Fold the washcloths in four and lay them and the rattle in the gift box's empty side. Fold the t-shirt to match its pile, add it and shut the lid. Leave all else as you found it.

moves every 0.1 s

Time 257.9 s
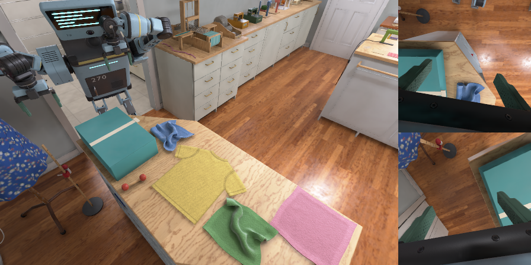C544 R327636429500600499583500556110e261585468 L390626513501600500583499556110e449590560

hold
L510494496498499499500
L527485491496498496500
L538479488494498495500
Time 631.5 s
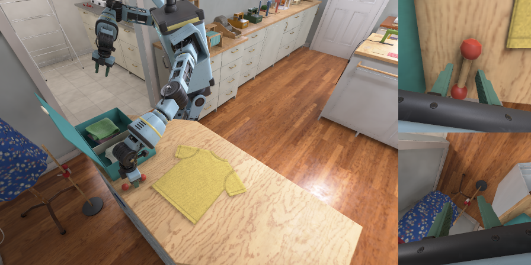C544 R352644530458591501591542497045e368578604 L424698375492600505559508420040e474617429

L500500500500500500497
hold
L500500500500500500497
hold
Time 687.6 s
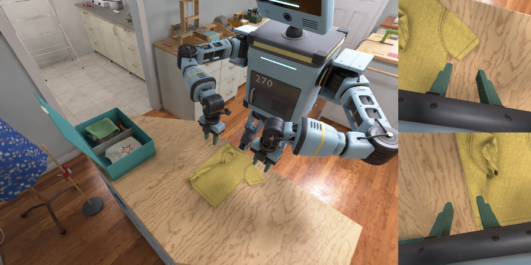C544 R514669413500600500571500429041e486599483 L564669376501600500571500429043e638611354

R487500517500504500500e491495516 L481499508500505501500 B499501524
R489499516500504500500 L483500507500504500500 B500501524
R489500515500505500500 L483500507500504500500e481497503 B500500523
R488500514500505500500 L482500506500505500500 B500500523
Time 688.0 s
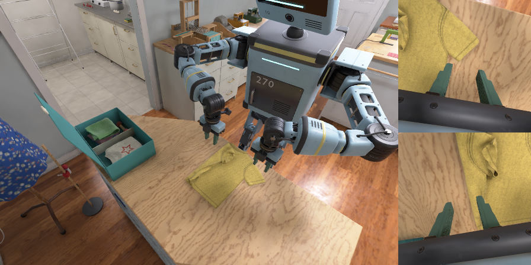C544 R514669413500600500571500429041e482598481 L565669376500600500571500430043e640611357

R488500516500504500500 L482500507500505500500 B500500523
R489501516501504500500 L484501508500504500500 B500500523
R489500514500505500500 L484500507500504500500 B500501522
R489500513500505500500 L484500506500504500500 B500501522
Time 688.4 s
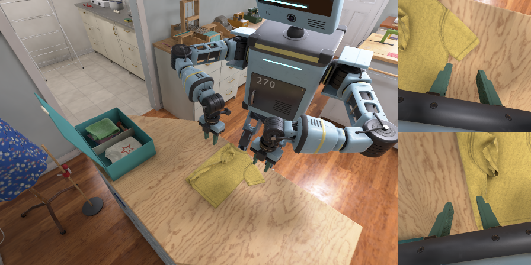C544 R514669413500600500571500429041e479598479 L564669377500600500571500430043e641611361

R489500513500504500500 L484500506500504500500 B500500521
R490499514500504500500 L484500506500504500500 B499500520
R490500513500504500500 L485500506500504500500 B499500519
R491500512500503500500 L486500506499504500500 B500500519
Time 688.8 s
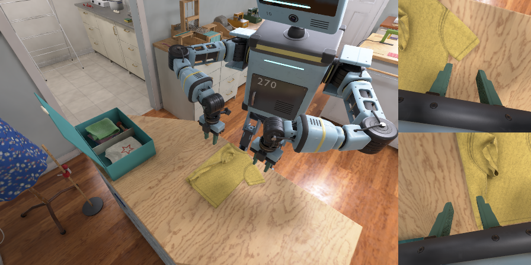C544 R514669413500600500571500429041e476598478 L564669377501600501571500430043e641611365

R491500511500503500500 L487500505499504501500 B500501519
R491500511501504500500 L487500504500503501500 B500501517
R492500511501504500500e496496511 L488500505501503500500 B500500516
R492500510500503500500 L488500505500503500500 B500500516
